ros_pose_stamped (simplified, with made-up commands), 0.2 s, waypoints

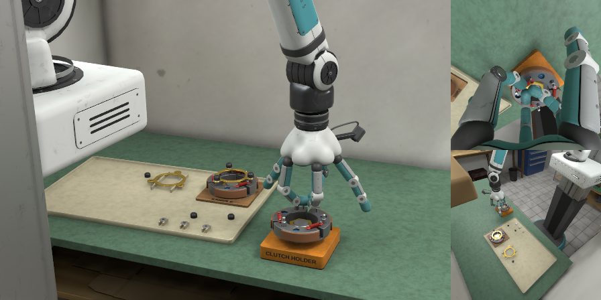R 563 -152 77, 0 0 -100, -100 -3 0, 6, tips 0 -11 133, 94 -31 143, 7 9 133, -7 9 133, -102 -33 139. Base. Camera -559 -677 667, 79 49 -37, 52 -85 -2
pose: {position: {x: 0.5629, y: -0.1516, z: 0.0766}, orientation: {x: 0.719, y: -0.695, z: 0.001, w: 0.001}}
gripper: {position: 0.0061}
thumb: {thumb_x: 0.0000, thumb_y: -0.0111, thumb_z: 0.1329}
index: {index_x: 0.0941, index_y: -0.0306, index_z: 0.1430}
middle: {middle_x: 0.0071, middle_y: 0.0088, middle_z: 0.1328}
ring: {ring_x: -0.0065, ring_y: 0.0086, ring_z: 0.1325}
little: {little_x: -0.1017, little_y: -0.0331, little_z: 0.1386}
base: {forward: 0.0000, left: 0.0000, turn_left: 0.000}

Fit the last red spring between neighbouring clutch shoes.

pose: {position: {x: 0.5625, y: -0.1514, z: 0.0697}, orientation: {x: 0.719, y: -0.695, z: 0.001, w: 0.001}}
gripper: {position: 0.0000}
thumb: {thumb_x: 0.0000, thumb_y: -0.0086, thumb_z: 0.1311}
index: {index_x: 0.0940, index_y: -0.0305, index_z: 0.1431}
middle: {middle_x: 0.0049, middle_y: 0.0063, middle_z: 0.1301}
ring: {ring_x: -0.0037, ring_y: 0.0051, ring_z: 0.1292}
little: {little_x: -0.1020, little_y: -0.0333, little_z: 0.1389}
